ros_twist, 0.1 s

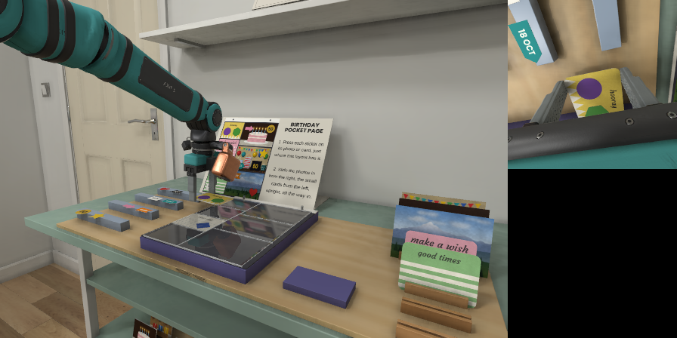R 785 -95 49, 1 5 -100, 96 -27 0, 76. Camera -8 -464 288, 95 26 -19, 26 -97 0

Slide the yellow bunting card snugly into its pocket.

twist: {linear: {x: -0.034, y: -0.116, z: -0.004}, angular: {x: -0.07, y: 0.02, z: 0.00}}
gripper: {position: 0.073}
